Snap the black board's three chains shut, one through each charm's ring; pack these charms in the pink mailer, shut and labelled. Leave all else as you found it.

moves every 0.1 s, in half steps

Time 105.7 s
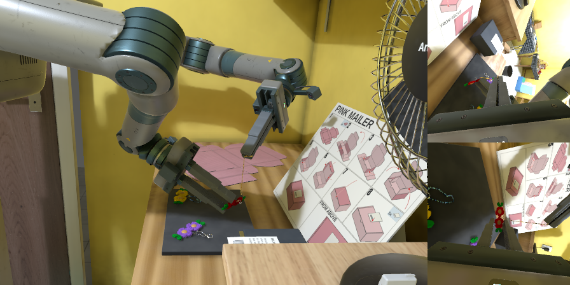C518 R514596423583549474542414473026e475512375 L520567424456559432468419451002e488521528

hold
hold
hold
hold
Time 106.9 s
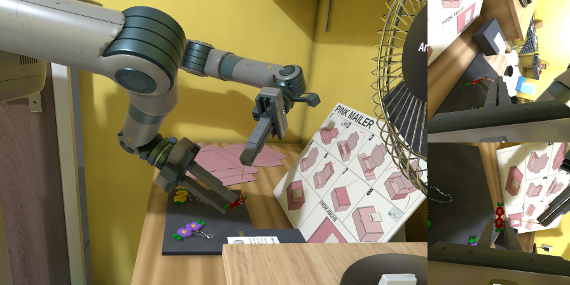C518 R514596422583549474542414473026e475512374 L520571424455559432468419451002e487523527

L498518499
L498532499
R498500499 L496546500e499516486
R498502499500502500500 L496558500e497526482
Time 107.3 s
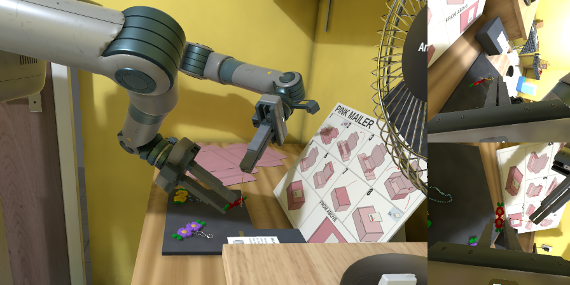C518 R514596422583549474542414473026e475512374 L520576424455559432468419451002e487525526

R496504500 L495560501e497526482
R483506508506502509500 L488548509501500498500e492526498
R472508516514500520500 L477534519
R468510518520500529500 L474522524
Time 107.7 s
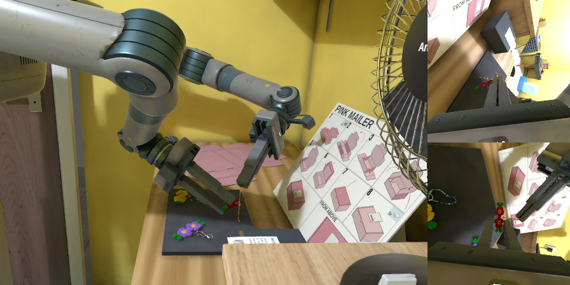C518 R512598423581553475546416470026e474512374 L519585425456559432468419451002e485529526

R470510515522500532500e500478453 L475518522
R474512512523500535500 L480518521
R476512513523500535500 L481520519
R477510514523500535500 L483520520
